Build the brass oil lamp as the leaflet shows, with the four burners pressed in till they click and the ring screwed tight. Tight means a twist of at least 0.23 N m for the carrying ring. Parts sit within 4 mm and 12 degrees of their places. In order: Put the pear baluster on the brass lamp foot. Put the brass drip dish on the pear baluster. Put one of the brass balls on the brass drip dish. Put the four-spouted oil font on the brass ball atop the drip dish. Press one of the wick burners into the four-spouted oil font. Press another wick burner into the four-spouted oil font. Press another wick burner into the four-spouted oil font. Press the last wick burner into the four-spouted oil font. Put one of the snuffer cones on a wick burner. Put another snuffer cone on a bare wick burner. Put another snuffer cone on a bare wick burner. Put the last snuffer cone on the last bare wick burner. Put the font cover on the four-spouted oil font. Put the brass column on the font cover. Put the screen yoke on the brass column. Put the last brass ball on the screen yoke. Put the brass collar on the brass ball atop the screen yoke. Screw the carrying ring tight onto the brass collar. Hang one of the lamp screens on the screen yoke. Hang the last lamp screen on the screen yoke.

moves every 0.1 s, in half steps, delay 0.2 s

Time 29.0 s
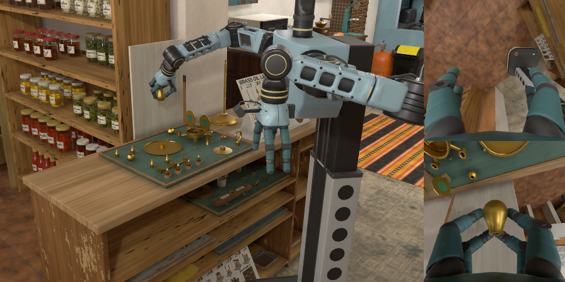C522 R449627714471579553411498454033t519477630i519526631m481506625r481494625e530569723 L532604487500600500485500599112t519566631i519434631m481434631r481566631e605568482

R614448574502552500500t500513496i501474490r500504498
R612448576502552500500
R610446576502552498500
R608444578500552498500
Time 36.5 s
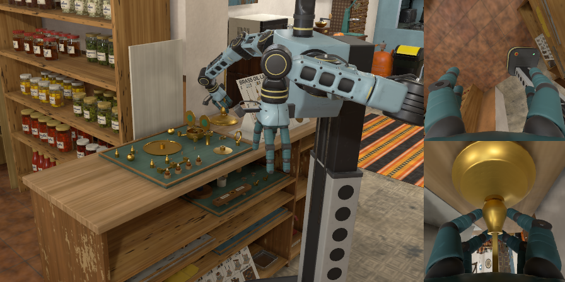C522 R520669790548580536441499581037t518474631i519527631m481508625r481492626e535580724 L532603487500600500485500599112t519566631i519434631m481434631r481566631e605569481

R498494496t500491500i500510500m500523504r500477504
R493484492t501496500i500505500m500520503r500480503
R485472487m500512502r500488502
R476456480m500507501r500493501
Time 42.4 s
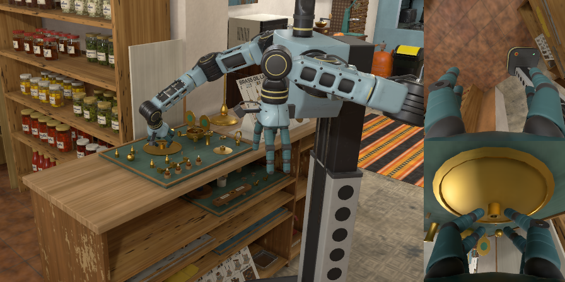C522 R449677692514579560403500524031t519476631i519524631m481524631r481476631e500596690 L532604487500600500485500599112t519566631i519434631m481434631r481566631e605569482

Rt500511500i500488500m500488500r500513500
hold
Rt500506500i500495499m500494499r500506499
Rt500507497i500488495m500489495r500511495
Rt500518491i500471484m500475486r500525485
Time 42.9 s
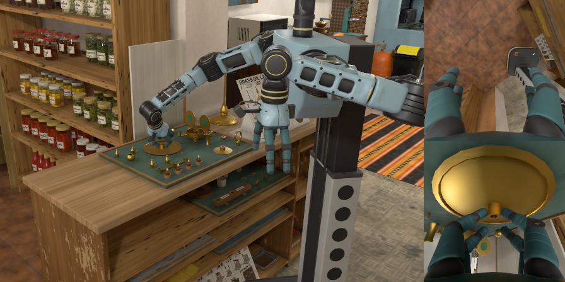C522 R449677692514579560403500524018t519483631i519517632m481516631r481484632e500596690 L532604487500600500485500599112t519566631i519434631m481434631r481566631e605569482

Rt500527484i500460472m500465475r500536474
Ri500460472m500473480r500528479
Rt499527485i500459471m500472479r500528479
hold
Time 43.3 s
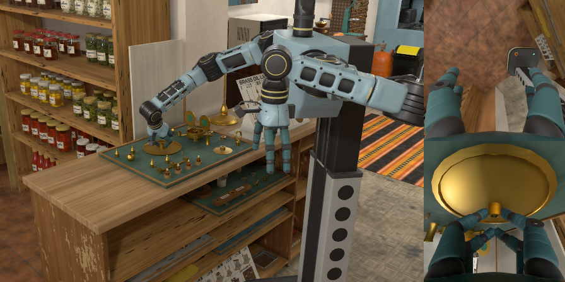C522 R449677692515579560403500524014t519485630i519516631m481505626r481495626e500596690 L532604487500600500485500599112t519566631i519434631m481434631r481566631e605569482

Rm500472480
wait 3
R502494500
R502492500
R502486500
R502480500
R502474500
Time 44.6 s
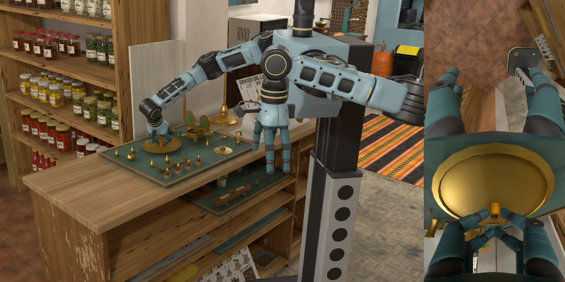C522 R449673692514579560403500523014t518485629i519516631m481505626r481495626e500594692 L532604487500600500485500599112t519566631i519434631m481434631r481566631e605569482

R502460500
R502468500
R502478500
hold
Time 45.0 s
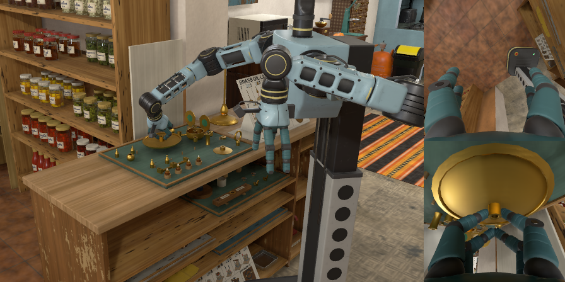C522 R449667692514579560403500524014t518485629i519516631m481505626r481495626e501590695 L532604487500600500485500599112t519566631i519434631m481434631r481566631e605569482

hold
hold
hold
R509476507
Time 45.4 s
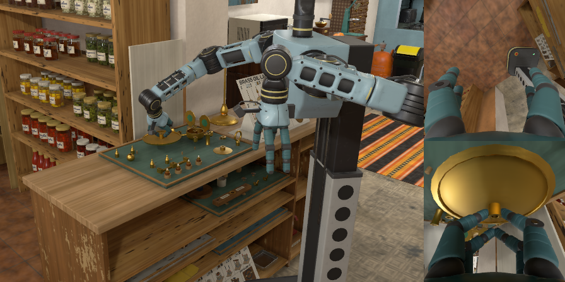C522 R448666692514579560403500524014t518485629i519516631m481505626r481495626e501590695 L532604487500600500485500599112t519566631i519434631m481434631r481566631e605569482

R516452521t501526486i499458470
R531426544
R547414567
R558408586500502500500
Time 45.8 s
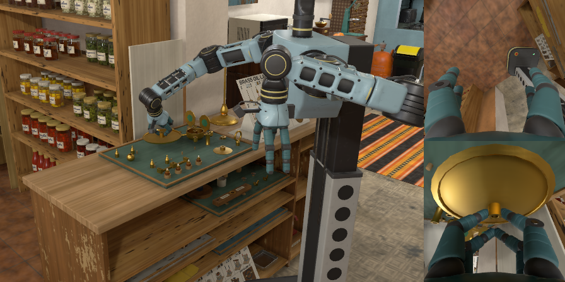C522 R449663693514579560403500524014t518485629i519515631m481505626r481495626e501589697 L532604487500600500485500599112t519566631i519434631m481434631r481566631e605569482

R565406595500506500500
R569408599500510500500
R571410599500512498500
R573410599500514498500
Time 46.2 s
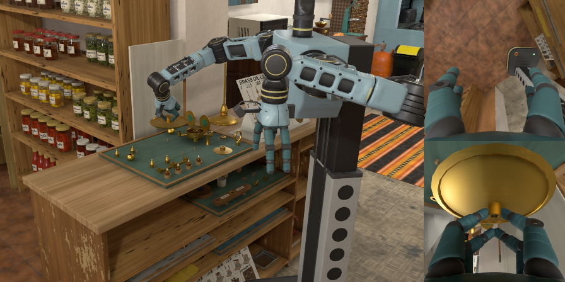C522 R457650705514579559403499524014t519485629i519515631m481505626r481495626e511581710 L532604487500600500485500599112t519566631i519434631m481434631r481566631e605569482

R573410597502516498500
R575412597502518500500
R577412597502520500500
R577412597500522500500
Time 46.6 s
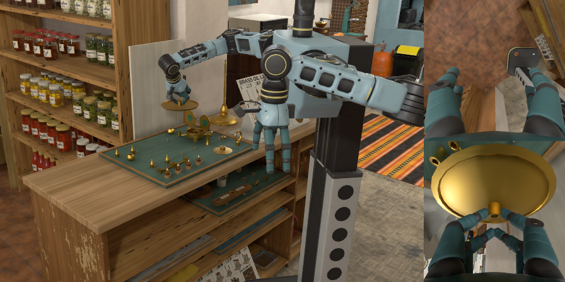C522 R470634723519579558405499531014t519485629i519515631m481505626r481495626e530573722 L532604487500600500485500599112t519566631i519434631m481434631r481566631e605569481

R579410594500524500500
R579412594500524500500
R581412592500526500500
R581414592500528500500
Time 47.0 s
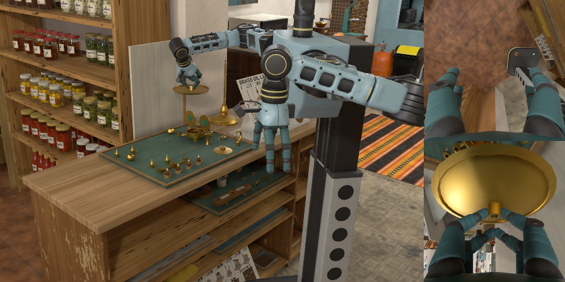C522 R482621738525579555409499542014t519485629i519515631m481505626r481495626e544569726 L532603488500600500485500599112t519566631i519434631m481434631r481566631e605569481

R581416594500530500500e558474502
R583418596502532500500e552466500
R585422598502534500500e542462499
R586426600502536500500e538460495
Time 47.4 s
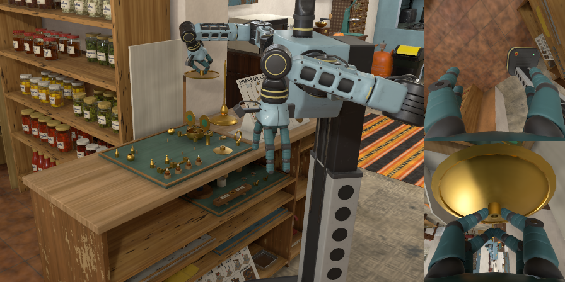C522 R495608753533580550417499555014t519485629i519515631m481505626r481495626e554566727 L532603488500600500485500599112t519566631i519434631m481434631r481566631e605569481

R586434602500538500500e522468496
R584446608500540500500e508468495
R580460610502544500500e492466495
R570482603502544502500e478472496
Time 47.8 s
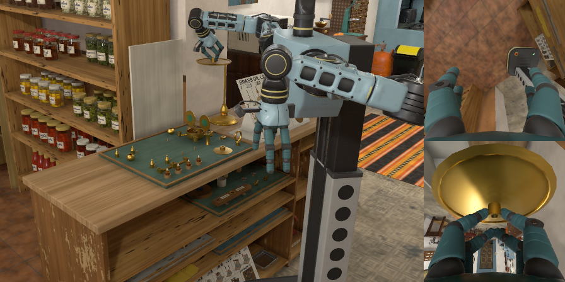C522 R508597770542580543430500571014t519485629i519515631m481505626r481495626e559560727 L532603488500600500485500599112t519566631i519434631m481434631r481566631e605569481

R555502588502540502500e462486499
R533516564502532502500
R517522539504522500500
R507516518504514500500
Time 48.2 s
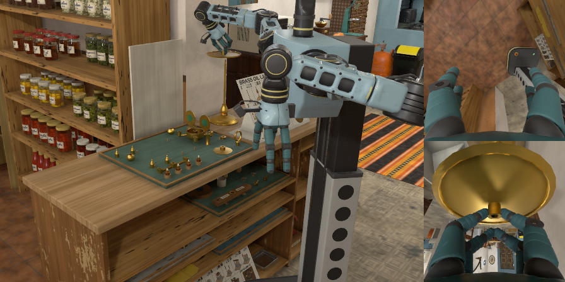C522 R519594786551580531448500586014t519485629i519515631m481505626r481495626e554557726 L532603488500600500485500599112t519566631i519434631m481434631r481566631e605569481

hold
R502500498
hold
hold
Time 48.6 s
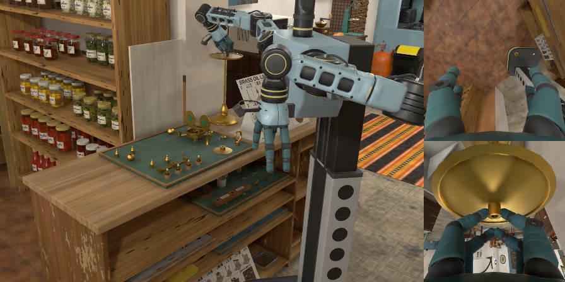C522 R521597790554580528456499590014t519485629i519515631m481505626r481495626e551559726 L532603488500600500485500599112t519566631i519434631m481434631r481566631e605569481

hold
hold
hold
R502494494
R501494492
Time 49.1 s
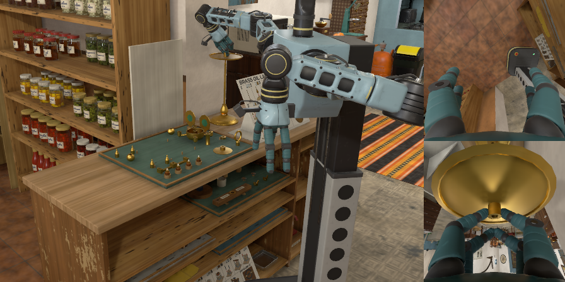C522 R521598790554580528456498590014t519485629i519515631m481505626r481495626e551559727 L532603488500600500485500599112t519566631i519434631m481434631r481566631e605569481

hold
hold
hold
hold
hold
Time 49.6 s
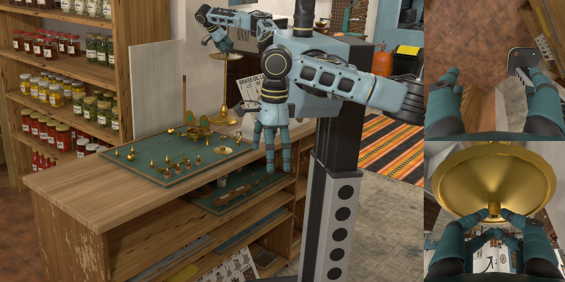C522 R520598789553580528456498590014t519485629i519515631m481505626r481495626e551559726 L532603488500600500485500599112t519566631i519434631m481434631r481566631e605569481

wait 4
R500500498
R498504498500498498500
R498508498
R500508496
R502510496502500500500
R504510496
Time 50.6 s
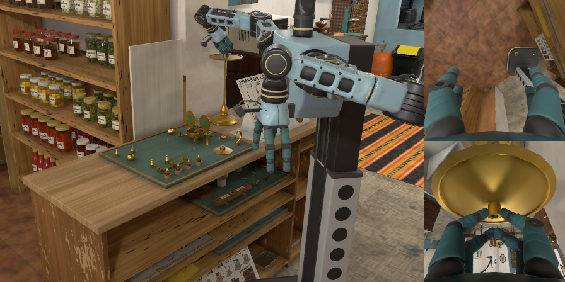C522 R520599789554579528455499589014t519485629i519515631m481505626r481495626e551559727 L532603488500600500485500599112t519566631i519434631m481434631r481566631e605569481

R504518496
R502526498
R502536498t499526487i500458469
R500546496
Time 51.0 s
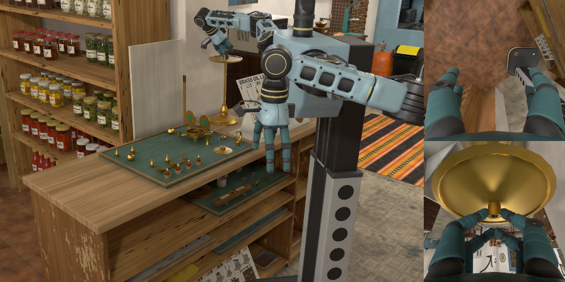C522 R520602789554579529455498589014t519485629i519515631m481505626r481495626e551559727 L532603488500600500485500599112t519566631i519434631m481434631r481566631e605569481

R500566496
R500590496
R502612496
R502624496
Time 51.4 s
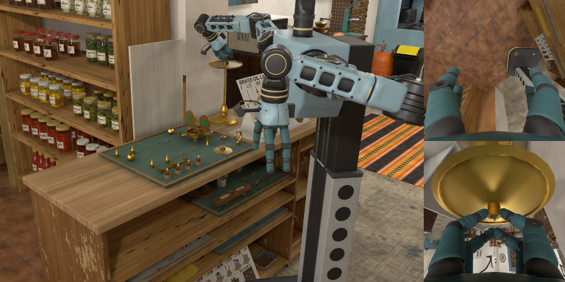C522 R520611789555579529455498589014t518485630i519515630m481505626r481495626e550561727 L532603488500600500485500599112t519566631i519434631m481434631r481566631e605569481

R502630496
R500632498
R500628496
R500618496
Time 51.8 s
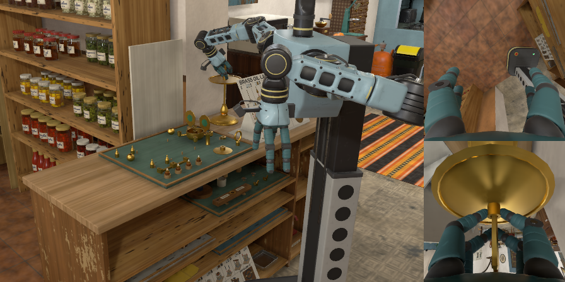C522 R520629789555579529455498589014t518484630i519514630m481505626r481495626e547565727 L532603488500600500485500599112t519566631i519434631m481434631r481566631e605569481

R502596496
R502574498
R500548498
R500530498
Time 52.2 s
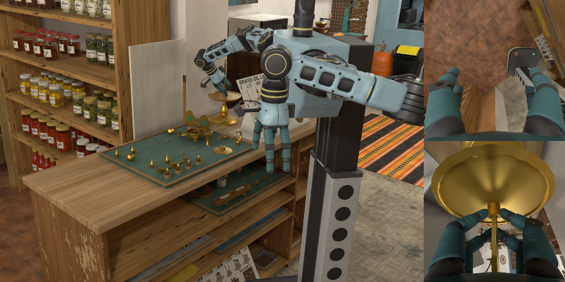C522 R520649789555579529455499589014t518484630i519514630m481505626r481495626e540573726 L532603488500600500485500599112t519566631i519434631m481434631r481566631e605569481

R500514496
hold
Rt501527485i500460470
hold
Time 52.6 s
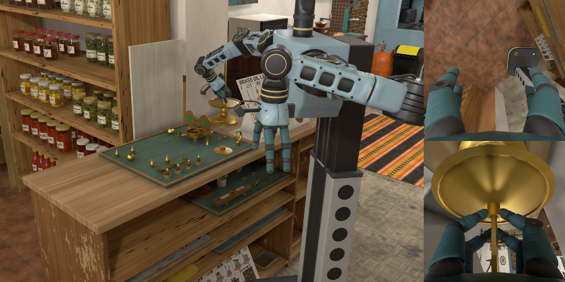C522 R520657789554579529455498589014t518484630i519514630m481505626r481495626e537578725 L532603488500600500485500599112t519566631i519434631m481434631r481566631e605569481

hold
R502496498t500521490i500467480m500478486r500522486
R500496496t500507497i500488495m500492496r500508496
Rt500499500i500501500m500501500r500499500
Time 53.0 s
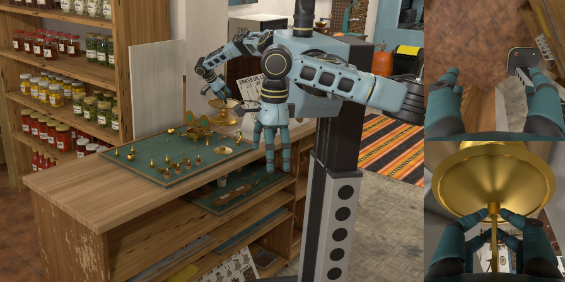C522 R520657789554579529455498589014t519484630i519514630m481505626r481495626e537578725 L532603488500600500485500599112t519566631i519434631m481434631r481566631e605569481

Rt500497500i500503500m500503500r500497500
Rt500495500i500504500m500504500r500496500
R500496498t499482501i500517500m500521503r500480503
R500496498i500521500m500525504r500475504
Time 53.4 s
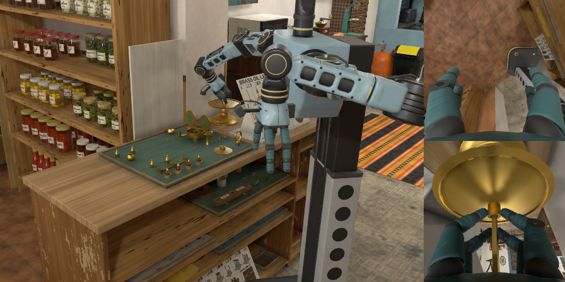C522 R520657789554579529455498589020t519482630i519518631m481508627r481492627e537578724 L532603488500600500485500599112t519566631i519434631m481434631r481566631e605569481

R498492498i500515500m500522503r500478503
R492482495i500506499m500513501r500487501
R483470489i500501500r500493501
R471454482r500496500
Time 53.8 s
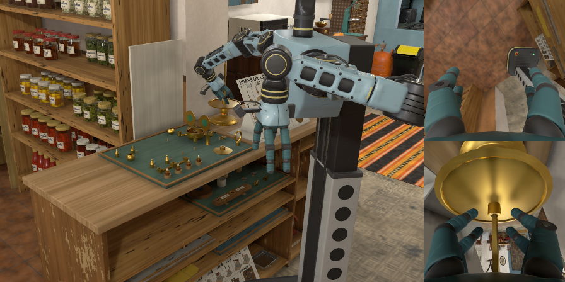C522 R519656789554579529455498589055t518465631i519536631m481532631r481468631e537577725 L532603488500600500485500599112t519566631i519434631m481434631r481566631e605569481

R462440477m500502500
R454428471500498500500
R447426462500494500500
R440442442500484500500
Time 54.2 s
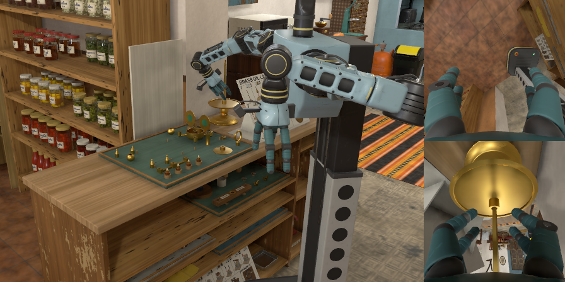C522 R514649786554579529455498589055t518464631i519536631m481535631r481464631e538575725 L532603487500600500485500599112t519566631i519434631m481434631r481566631e605569481

R434464419500472500500
R426494399498462500500
R420514388498456498500
R412530388498452498500
